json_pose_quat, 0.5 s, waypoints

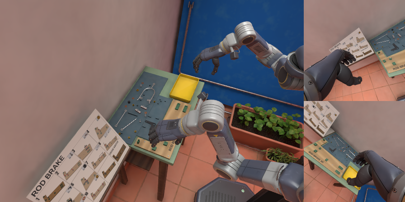R 397 -317 354, -1 0 -100, 100 0 -1, 59, tips 15 11 125, 21 84 126, 4 86 125, -12 85 122, -27 87 109. L 490 85 349, 1 -1 -100, -100 0 -1, 59, tips 15 -11 124, 21 -84 126, 4 -86 125, -12 -86 122, -28 -87 109. Base. Camera 440 460 1005, 18 -62 -76, -96 -27 0
{"right": {"position": [0.397, -0.317, 0.354], "rotation": [0.002, -0.708, -0.707, 0.002], "gripper": 0.059, "thumb": [0.015, 0.011, 0.125], "index": [0.021, 0.084, 0.126], "middle": [0.004, 0.086, 0.125], "ring": [-0.012, 0.085, 0.122], "little": [-0.027, 0.087, 0.109]}, "left": {"position": [0.490, 0.085, 0.349], "rotation": [0.000, -0.707, 0.707, -0.004], "gripper": 0.059, "thumb": [0.015, -0.011, 0.124], "index": [0.021, -0.084, 0.126], "middle": [0.004, -0.086, 0.125], "ring": [-0.012, -0.086, 0.122], "little": [-0.028, -0.087, 0.109]}, "base": [0.000, 0.000, 0.000]}

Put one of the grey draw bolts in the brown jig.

{"right": {"position": [0.400, -0.203, 0.268], "rotation": [0.001, -0.707, -0.707, 0.000], "thumb": [0.015, 0.010, 0.125], "middle": [0.004, 0.084, 0.125]}, "left": {"position": [0.400, 0.168, 0.267], "rotation": [0.001, -0.704, 0.710, -0.002], "thumb": [0.015, -0.010, 0.124], "middle": [0.004, -0.084, 0.125], "ring": [-0.012, -0.085, 0.122], "little": [-0.027, -0.087, 0.109]}}
